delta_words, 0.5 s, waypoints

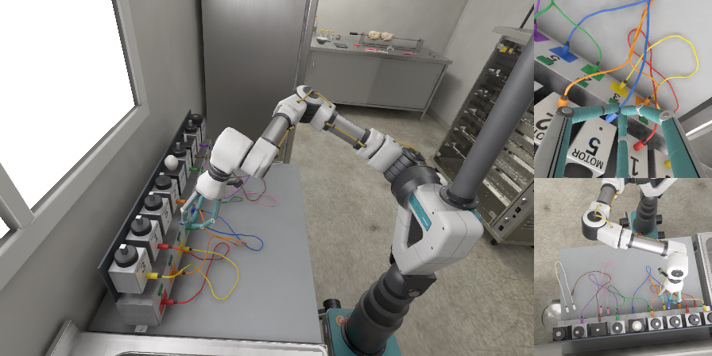R -163 610 536, -38 92 -4, 6 -2 -100, 3, tips 0 -15 199, 3 1 199, -5 2 200. Base. Camera 781, 6 61 79, 100 -9 0

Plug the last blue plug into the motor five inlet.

R left 30 away 2 ccw 2 tipright 1 open 2t500507498i489495495m513493494 B500500500
